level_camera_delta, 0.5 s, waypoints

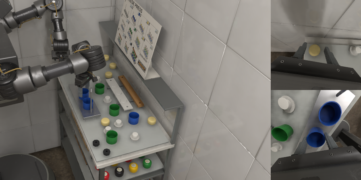R -191 1140 1448, 0 100 0, -43 0 -90, 57. L -385 1144 1790, -16 73 66, 97 0 24, 60. Base. Camera 1219, 6 60 80, 100 -9 0

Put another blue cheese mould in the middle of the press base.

R500510500500500500512 L500500500 B500500500
